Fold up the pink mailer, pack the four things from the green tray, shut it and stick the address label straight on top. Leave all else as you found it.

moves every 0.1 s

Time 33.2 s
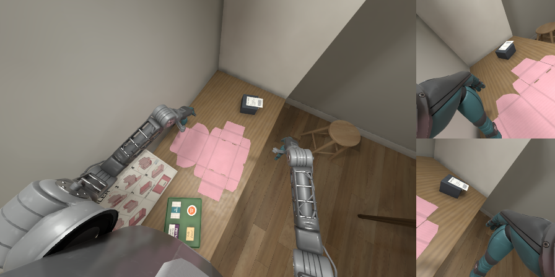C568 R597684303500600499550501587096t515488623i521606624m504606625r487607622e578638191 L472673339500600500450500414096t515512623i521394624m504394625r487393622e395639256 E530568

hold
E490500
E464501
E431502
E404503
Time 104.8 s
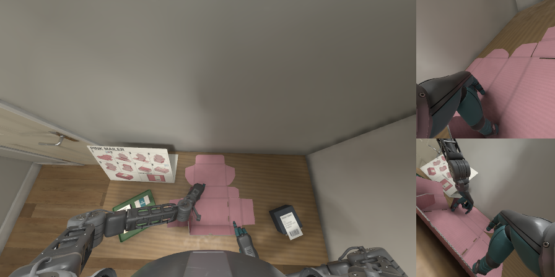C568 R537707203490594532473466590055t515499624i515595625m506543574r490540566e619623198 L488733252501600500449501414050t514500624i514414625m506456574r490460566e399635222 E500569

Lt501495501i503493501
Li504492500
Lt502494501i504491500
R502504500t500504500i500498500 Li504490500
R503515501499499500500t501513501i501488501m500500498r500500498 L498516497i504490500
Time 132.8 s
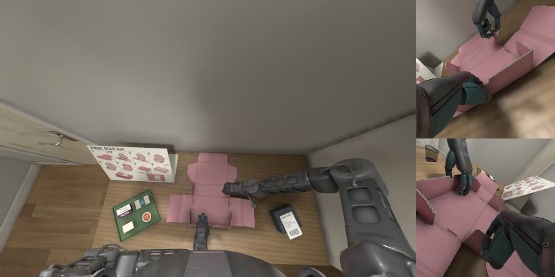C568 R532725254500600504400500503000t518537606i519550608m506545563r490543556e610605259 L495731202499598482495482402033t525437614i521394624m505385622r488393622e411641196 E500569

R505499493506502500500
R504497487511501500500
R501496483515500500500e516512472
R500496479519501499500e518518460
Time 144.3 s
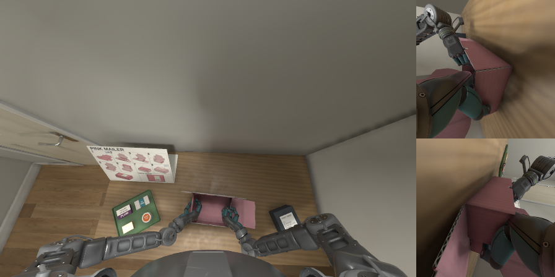C568 R532727233514545588401500515000t517537606i519550608m506545563r490543556e601635218 L477727237500563577402486512014t515461622i520429624m504433624r488432622e388629204 E500569

hold
L501501497
L501500497
Lt505471485i500518495m500512496r500502500
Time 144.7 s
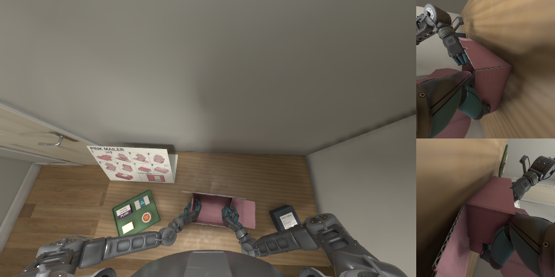C568 R532727233513545588401500515000t517537606i519550608m506545563r490543556e601635218 L477727237500563577402486511009t515458621i521433624m504436623r488432622e388629204 E500569

hold
Lt505473486r500502500
Lm501510496r500502500
Lt506473486
L503499497r500502500
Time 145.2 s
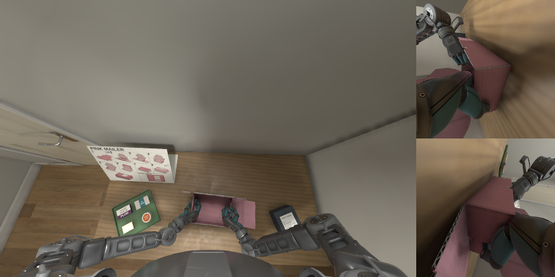C568 R532727233513545588401500515000t517537606i519550608m506545563r490543556e601635218 L477727237500564577402486512004t515456621i521437623m504438623r488435622e388629204 E500569

Li500513496m500511496
L503498497
hold
Lt505472485i499514495m500512495r500501500
L503499497
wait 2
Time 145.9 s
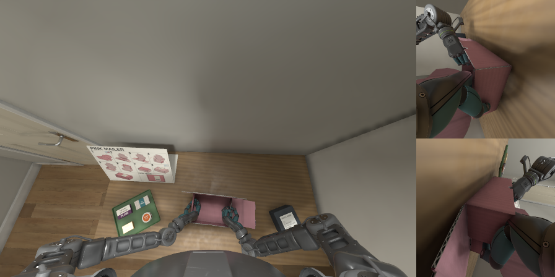C568 R532727233513545588401500515000t517537606i519551608m506545563r490543556e601635218 L477726237500564577402486512004t515456622i521437624m504438624r488437622e387628204 E500569

L503508497t505474487i499512496
L503516498t504481491i499508497m500509496
L503519498t504481492i500506499m500505499
L502519498t505483493i501503499m501503499
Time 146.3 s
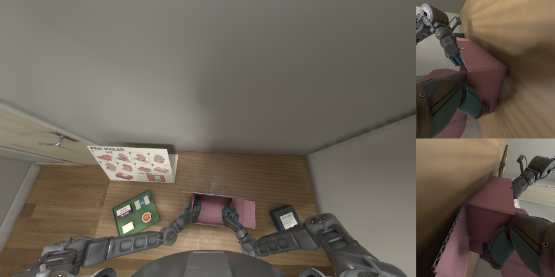C568 R532727233513545588401499515000t517537606i519551608m506545563r490543556e601635218 L477730236500563577402486511004t511459623i520439623m503440623r488437622e390630204 E500569

L501516498t505484494i501500500m501501500
L501516499t506485495
L500515499t507486495i500499500m500501500
Lt507486496i500498501
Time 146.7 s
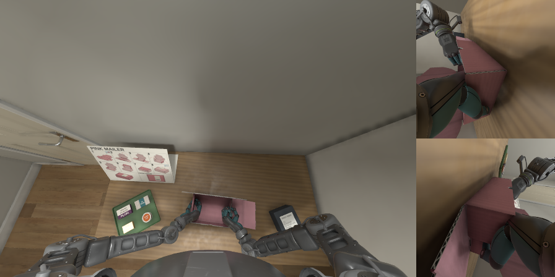C568 R532727232513545588401500515000t517537606i519551608m506545563r490543556e601636218 L478732236499568573401487511007t509462624i521439623m504441623r488437622e390631204 E500569

Lm500500501
Lt507486496
Li500499500m500499500r500501500
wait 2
Rt504520489i504482488
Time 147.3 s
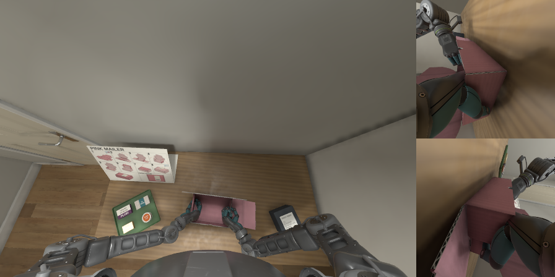C568 R532727232514545588401500515000t517537606i519551608m506545563r490543556e601636218 L478732236499569573402487511009t510463624i521437624m504440624r488438622e390631204 E500569

Rt503508501i500498505m500497511r500497504
Rt499487516i497520517m499504536r500494525
Rt497464518i499544517m497537558r498518557
Rt497452512i500546509m495561554r497554561
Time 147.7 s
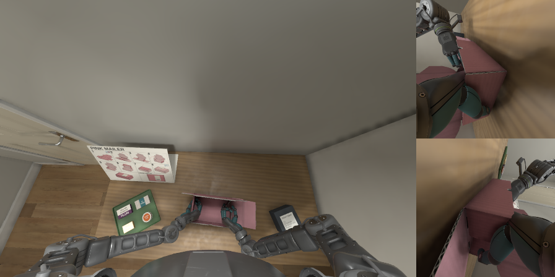C568 R531726231513544589401499515020t516525621i516575626m506545596r490537584e601636217 L478732236499569573402487511009t510463624i521437624m504440624r488438622e391631204 E500569

Rt499467503i501529499m497553530r495566538
Rt498480497i505508498m501535507r499550509
Rt502489497i504505499m502520499r501523498
Rt501491497i503504499m501510499r502510498
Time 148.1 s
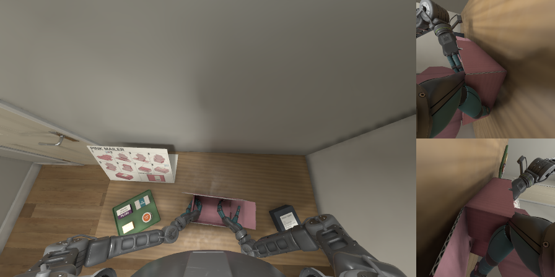C568 R531727232514545588401500516096t515486622i521604625m504606626r487606622e601636218 L478732236499569573402487511009t510463624i521437624m504440624r488438622e391631204 E500569

Rm501507499r501503499
Rt500498499m500499500 Lt506486495
Rr500499500
Rt500502500
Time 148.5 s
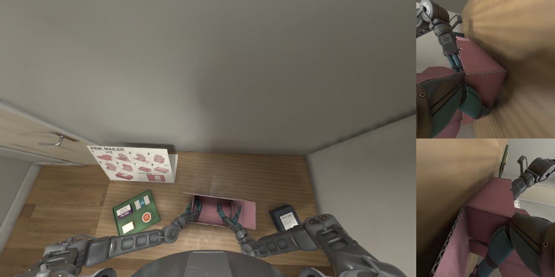C568 R532727232514545588401500516096t516483621i521606624m504607625r488607621e601636218 L478732236499569573402487511009t510463624i521437624m504440624r488438622e391631204 E500569

Rt500505502i500499500m500498500r500498500 Lt506487496
R503493500t500509503i500488501m500487500r500488500 L497509500508502504500t507476490i500505498m500503499
R504477500i500486501r500488500 L496507499509502510500t509464482i499513496m500507498
R504465496500502502500i500486501m500488500r499488500e520486505 L496504498508502510500t510463480i499513495m500507497
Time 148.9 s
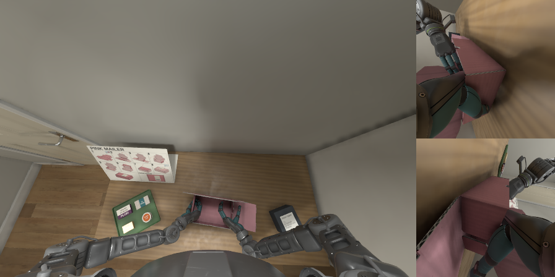C568 R533721233514542590401500516088t515492624i521593625m504595625r488596621e603635218 L478732236495567574403479512004t511458623i520438623m504440624r488438622e391631203 E500569

R504461489488506506500t500502501i500488500m500488500r499488500e528480505 L496501498507501506500t509465481i499513496m500509497
R503463484480510510500i500488500m500488500r500488500e531477502 L496501498i500514495r500501500
R504464482477511511500i500489500m500488500r500488500e531475499 L498501498i500515495m501510496
R504464483476511512500t500507501i500499500m500501500r500495500e529473498 L492502500
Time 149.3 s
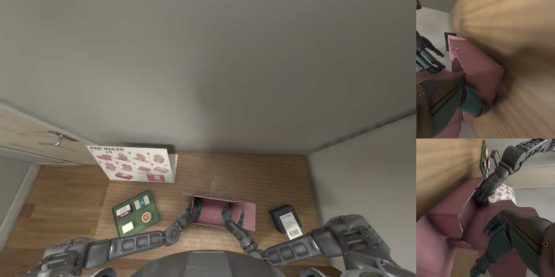C568 R534707226518566573405494529073t515493625i521579626m504581625r487581622e615626219 L477731235494565576404477512004t512458623i520437623m504439624r488439622e391631202 E500569

R505464484476511512500t500523501i500494499m500498499r500497500e529471498 L483502501
R515471489479507515500t499509500i500498500m500496500r500497500 L481505502
R529481495483501521500t500505499i500498500m500495500e542447493 L488508502
R545492500488497523500t500503498m500496500r500498500e541440489 L496509502
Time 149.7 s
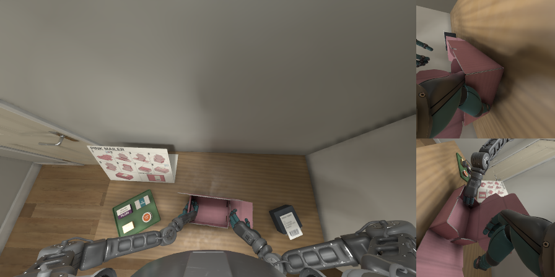C568 R542698221504586550410481539057t515506625i521577625m504579625r487578622e629610218 L473732235494565575403477512004t512458623i521438623m504440624r488439622e389629203 E500569

R550502500491496520500t500507499e531447488
R549512500494497514500t500502500i500498500e518465489
R550520500496498508500t501516498i500490498m500495499
R551525500t500504500i500501500m500500501
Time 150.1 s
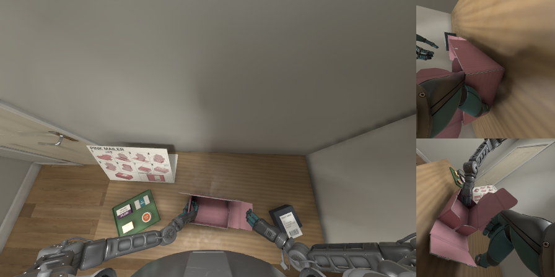C568 R558701221487589544413469538047t515513624i521574625m504577625r487578622e638594213 L473732235494566575403477512004t512458623i520438623m504440624r488439622e388629203 E500569

R551527501500500502500t500512499i500497500m500498500
R538521500t499496501i500506501m500503501
R519511500
R504503500m500502500
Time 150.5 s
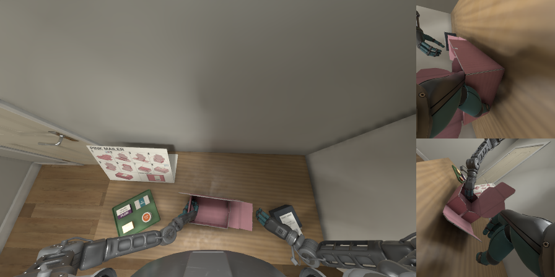C568 R573709221485589544413467537044t515518625i521576625m504577626r487578622e638594213 L473732235494566575403477512004t512458623i520438623m504440624r488439622e388629203 E500569

Rt500498500
hold
R500501500
R502506502501501501500
R505517503501501502500
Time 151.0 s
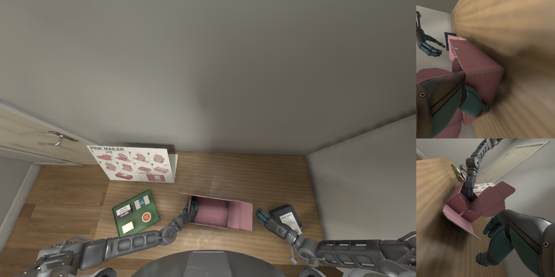C568 R574711222485588544414466538047t515516625i521578625m504578625r487578622e638595213 L473732235494566575403477512004t512458623i520438623m504440624r488439622e388629203 E500569

R507538502
R504553501500501501500
R489544502501501502500
R478525502501500503500
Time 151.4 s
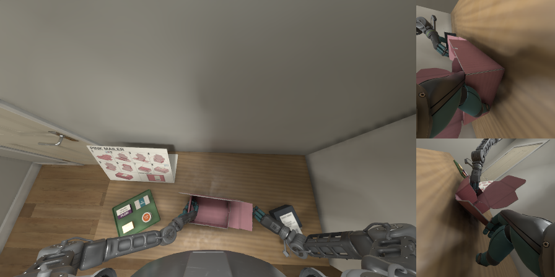C568 R574726222483587545415463538047t515516625i521578625m504578625r487578622e630610216 L473732235494566575403477512004t512458623i520438623m504440624r488439622e388629203 E500569

R483509502501500502500
hold
R500500499
hold
hold
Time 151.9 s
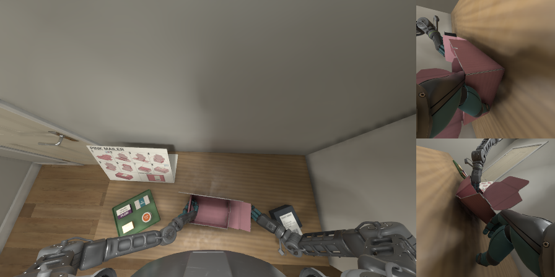C568 R570729223481587546416461538047t515516625i521578625m504577625r487578622e627613216 L473732235494566575403477512004t512458623i520438623m504440624r488439622e388629203 E500569

hold
R492497499501501503500
R484492498503501507500
R476480499504501510500
R474470503505500510500
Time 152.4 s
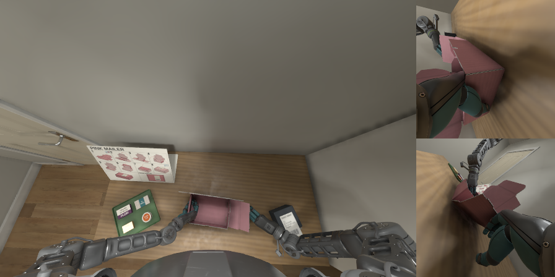C568 R564725223475584549420454538047t515516625i521578625m504577625r487578622e626614216 L473732235494566575403477512004t512458623i520438623m504440624r488439622e388629203 E500569

R468467505505500509500
R463471506504500508500
R458478506503500508500
R457485507503500507500e490512507
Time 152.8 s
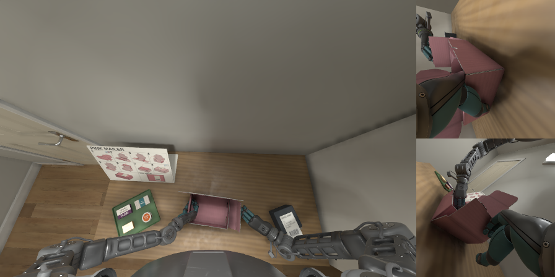C568 R552714225467578553425444535047t515516625i521577625m504578625r487578622e627613216 L473732235494566575403477513004t512458623i520438623m504440624r488439622e388629203 E500569

R459493506502500505500
R464499505502500503500
R471503504i500502500
R474505503502501500500
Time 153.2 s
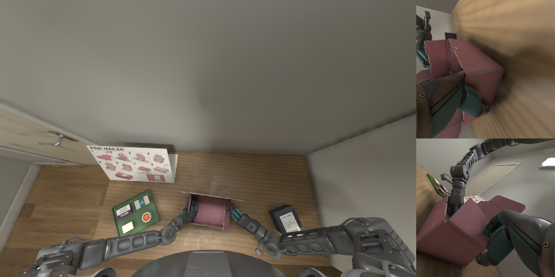C568 R535711228462574556429438533046t515516625i521576625m504578625r487578622e622620218 L473731235494566575403477512004t512458623i520438623m504440624r488439622e388629203 E500569

R478507502503503498500
R480510501504504496500i500503501
R484512501503504492500i501504501
R488512501503503488500
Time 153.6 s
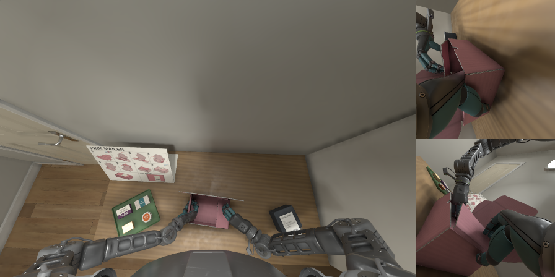C568 R528714228467573560428440534047t515516625i520578625m504578625r487578622e616626216 L473731235494566575403477512004t512458623i520438623m504440624r488439622e388629203 E500569

R491511501503502482500
R491510501502501478500i501500500
R491510502501499474500i501499500
R492511502500497472500t502502500e494504496
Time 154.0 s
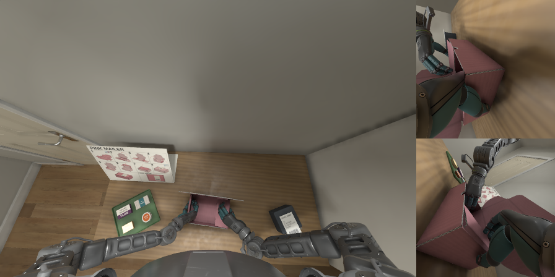C568 R525719229491577563414463534051t513514624i521580626m504578625r487578622e614628213 L473732235494566575403477512004t512458623i520438623m504440624r488439622e388629203 E500569

R494512502500495471500t502505500i500498500m500499500r500495500e491506499
R495512501501494474500t502510499i499496499m500498500
R496508500501496483500t502515498i499494499m500497499
R498504500500498493500
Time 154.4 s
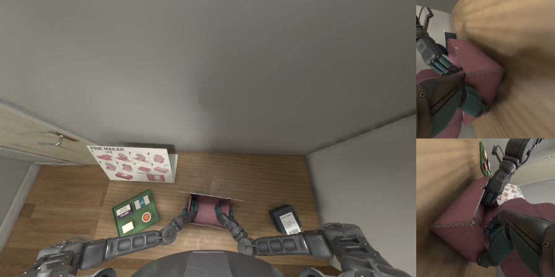C568 R524723230512576564404492528048t513514624i520577625m504576625r487574622e610631212 L473732235494566575403477512004t512458623i520438623m504440624r488439622e388629203 E500569

Rt503510499i501498500m500499500
R498500501t503507499i501500500m500501500
Rt503505500i501501500
R499501500501499499500t503515498i500497500m500499500
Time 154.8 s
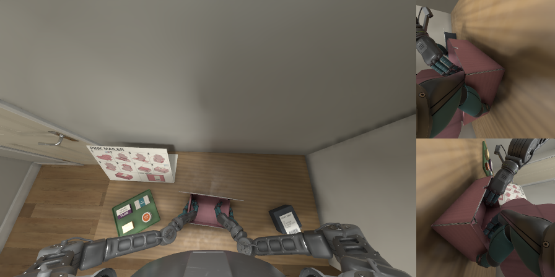C568 R524723230514576564404495528046t513515624i521576625m504575625r487573622e610631212 L473732235494566575403477512004t512458623i520438623m504440624r488439622e388629203 E500569

R500502500501498498500t503529494i500488498m500494499
R501502500502498497500t505542487i500480496m500490498
R501502500502498497500
R499502499502497497500t507540485i499483496m500490498r500494500
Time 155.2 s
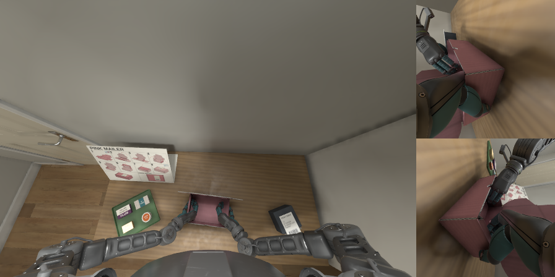C568 R527724230517573566403499526023t512527623i521563623m504567623r487573622e610630212 L472732235493566575403477512004t512458623i520438623m504440624r488439622e388629203 E500569

R496501499502497497500t508536485i499488496m500491498r500492500
R495500499502497497500t508535485i499489497m500492499r500492500
R495501498502497497500i500489496m500495499r500494500
R496501498502497497500m500497500
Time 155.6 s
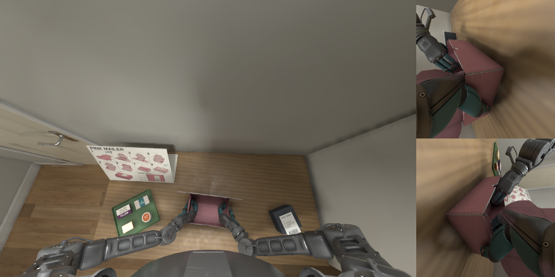C568 R528724230518570569403504522011t512533622i520560623m504558622r487564622e610630212 L472732235493566575403477512004t512459623i520439623m504441624r488439622e388629203 E500569

R496502499502497497500
R497502499502497497500i500488496
R498502498502497497500m500497499
R499503498502497497500
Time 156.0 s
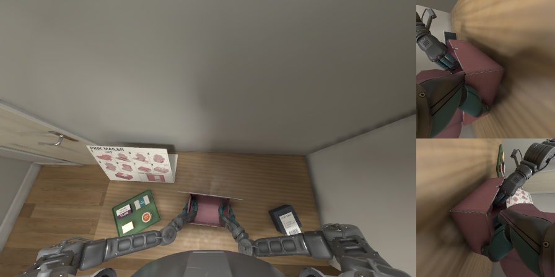C568 R528725229519567571402508519010t512534622i521560623m504558622r487563622e610631212 L472732235493566575403477512004t512459623i520439623m504441624r488439622e388629203 E500569

R500504498502497496500t508530486m500497498
R501504498502497496500m500496498
R502505498501497496500t508532485i499484494m501493497r500499500
R502505498501498497500t508533485i499482494m501492497r500496500
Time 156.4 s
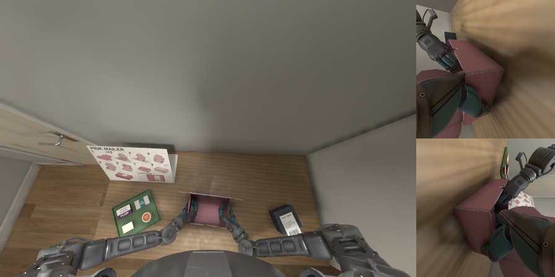C568 R529725229520564574402512515009t512536622i520561623m504558622r487562622e610631212 L472732235493566575403477512004t512459623i520439623m504440624r488439622e388629203 E500569

Rt508532485m501491497
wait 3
Rm500491495
hold
hold
R502502499
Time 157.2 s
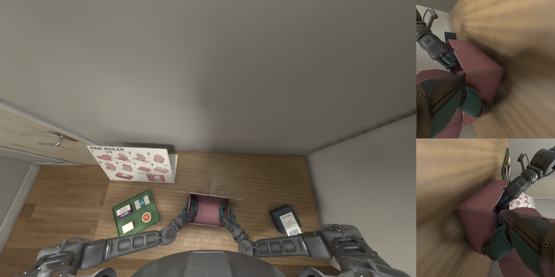C568 R529725229520564575402513515007t511536622i519560624m504557623r487559622e610631211 L472732235493566575403477512004t512459623i520439623m504440624r488439622e388629203 E500569

R502501499
Rt510531485m500490494
R501502499500500499500
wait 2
R501501499
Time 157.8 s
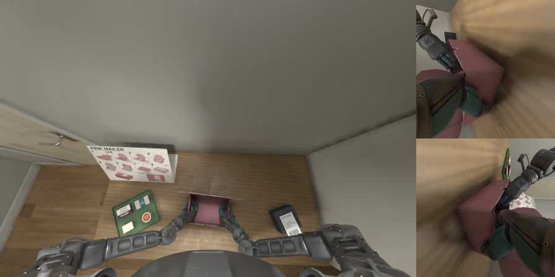C568 R529725229520564575402514515007t512537622i519560624m503557622r487559622e610631211 L472732235493566575403477512004t512458623i520438623m504440624r488439622e388629203 E500569

R501500499
hold
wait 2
R501500500
R501499500t508530486m502489494
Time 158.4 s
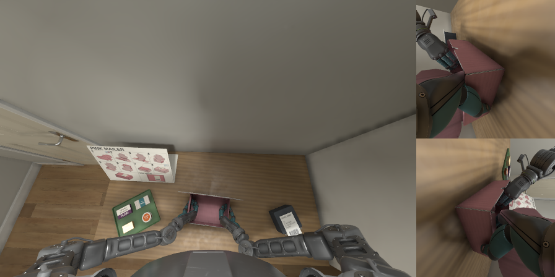C568 R529724229520564574402514514007t513537622i520560624m503557622r487559622e610631211 L473732235493566575403477512004t512458623i520438623m504440624r488439622e388629203 E500569

hold
Rt506523491i501487495m501491495
Rt505519493i501489496
hold
Rt504521491
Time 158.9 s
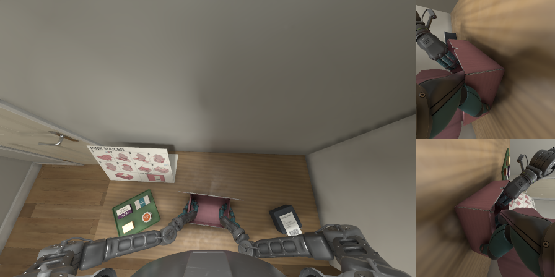C568 R529724229520564574402514515008t514536623i522560625m503557622r487559622e610631211 L473732235494566575403477512004t512458623i520438623m504440624r488439622e388629203 E500569

R501500500t505527487i499485494m501490494
R501499500t505530485i499483493m501489493
Rt505527488i499485494m501489494
R501499500t503521492i498487496m501489495r500497500
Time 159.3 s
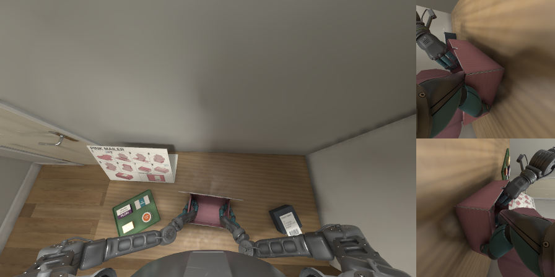C568 R529724229520564574402514515007t515537623i522560625m503557621r487559622e611630211 L473732235494566575403477512004t512458623i520438623m504440624r488439622e388629203 E500569

Rt503520493
hold
Rt504524490i499485494m502488494
R501502501t504526488i499484493m502488493 Lt508468482i500512496m500508497
R501511501t503522491i500486495m502489494 L497508502505501499500t507474487i500508497m500506498
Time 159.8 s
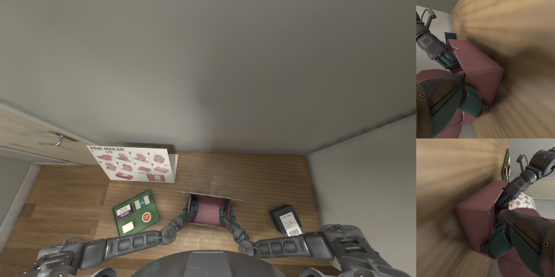C568 R529724229520564574402514514007t514537623i521560625m503556622r487556622e611630211 L473732235494566575403477512004t512458623i520438623m504440624r488439622e388629203 E500569

R501520501t502517494i500490497m502491495 L498509503505501497500t506478490i500506498m500505498
R501524500t504515495i500494498m502493497 L498509503505501496500t505481492i500504499m500503499
R502523500t505516494i499495498m501501503 L498509503505501495500t505483493i500502500
R502518500t506515495i500497499m500502504 L498510504505501495500t505484494i500501500m500502500
